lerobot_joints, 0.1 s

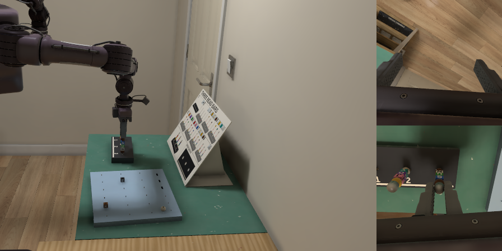R joints 86 31 -105 88 -73 -3 -12, 499 -140 118, 0 0 -100, -35 -94 0, 15. L joints 3 122 0 127 -72 27 131, 351 374 319, 0 0 -100, 0 100 0, 110. Torso joints 807. Base. Camera -267 -1477 764, 59 72 -36, 79 -61 8
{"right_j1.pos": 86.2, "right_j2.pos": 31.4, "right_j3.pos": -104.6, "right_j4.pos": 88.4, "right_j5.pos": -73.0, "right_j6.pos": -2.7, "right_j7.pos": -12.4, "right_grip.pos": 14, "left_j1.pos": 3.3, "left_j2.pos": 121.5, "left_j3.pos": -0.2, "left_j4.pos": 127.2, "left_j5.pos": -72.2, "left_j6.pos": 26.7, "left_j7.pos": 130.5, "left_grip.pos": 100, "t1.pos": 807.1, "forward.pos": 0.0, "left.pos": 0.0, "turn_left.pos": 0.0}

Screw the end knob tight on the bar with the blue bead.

{"right_j1.pos": 85.6, "right_j2.pos": 31.2, "right_j3.pos": -104.0, "right_j4.pos": 88.2, "right_j5.pos": -73.5, "right_j6.pos": -3.4, "right_j7.pos": 14.1, "right_grip.pos": 8, "left_j1.pos": 3.3, "left_j2.pos": 121.4, "left_j3.pos": -0.3, "left_j4.pos": 127.3, "left_j5.pos": -72.1, "left_j6.pos": 26.5, "left_j7.pos": 130.5, "left_grip.pos": 100, "t1.pos": 808.4, "forward.pos": -0.1, "left.pos": -0.2, "turn_left.pos": 0.0}
